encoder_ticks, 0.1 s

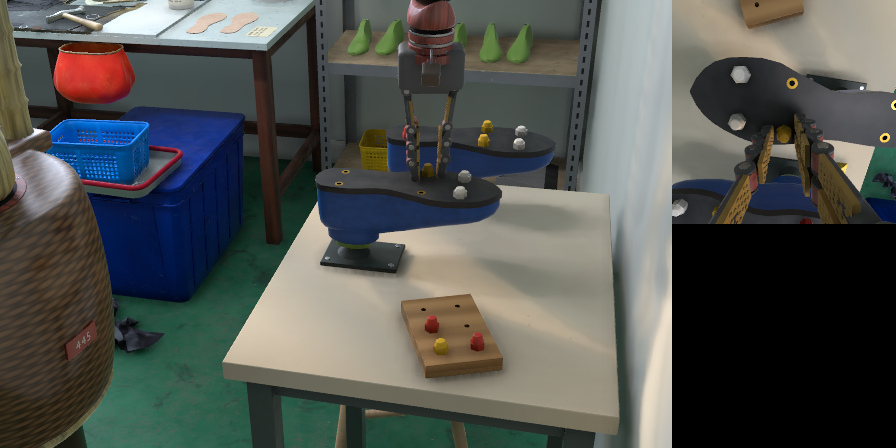R joints -38 30 25 76 0 48 -72, 550 411 155, 0 0 -100, -94 -35 0, 24. Torso joints 261. Camera 907 -718 697, -36 80 -48, 92 40 -3
1612,2390,2336,2914,2046,2598,1230,24,261

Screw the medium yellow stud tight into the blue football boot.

1612,2390,2336,2914,2046,2598,1232,15,261
